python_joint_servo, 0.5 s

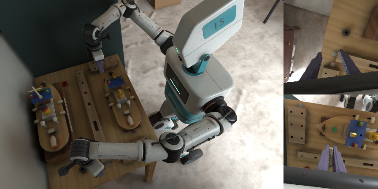R joints 134 51 -116 95 -63 98 41, 446 -295 184, 1 -1 -100, 2 100 -1, 11. L joints 109 12 -107 35 -69 98 -135, 623 190 137, -1 0 -100, 39 -92 0, 56. Torso joints 231. Base. Camera 518 437 1011, -22 -50 -84, -92 40 0
right.servo_j([2.336, 0.888, -2.017, 1.666, -1.108, 1.703, 0.720])
right.gripper.move(0.011)
left.servo_j([1.897, 0.203, -1.867, 0.611, -1.198, 1.710, -2.354])
left.gripper.move(0.056)
torso.move(0.231)
base.move(0.000, 0.000, 0.000)

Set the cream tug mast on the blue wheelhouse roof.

right.servo_j([2.454, 0.788, -1.953, 1.842, -0.924, 1.690, 0.992])
right.gripper.move(0.000)
left.servo_j([1.897, 0.202, -1.867, 0.610, -1.199, 1.710, -2.355])
